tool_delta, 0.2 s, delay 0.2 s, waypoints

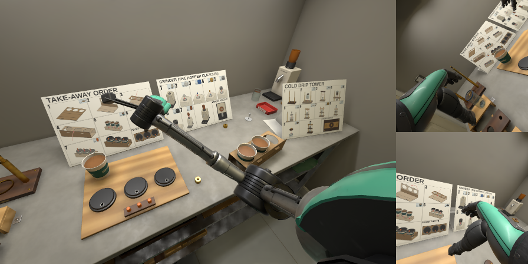R -161 335 485, -28 88 39, 18 -35 92, 92, tips 15 -7 124, 21 100 125, 3 100 125, -12 101 122, -27 101 104. L -534 330 80, -23 88 41, 6 43 -90, 96, tips 15 10 124, 21 -104 125, 4 -104 125, -12 -105 122, -28 -102 104. Base. Head -26 36. Camera 575, 2 64 77, 100 -4 0

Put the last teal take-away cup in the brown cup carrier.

R586446531516508487501t500501501i500501500m500501501r500499500l500500500 L500500500500500500500t501499500i500500500m500500500r500500500l500499499 B500500500 E504501
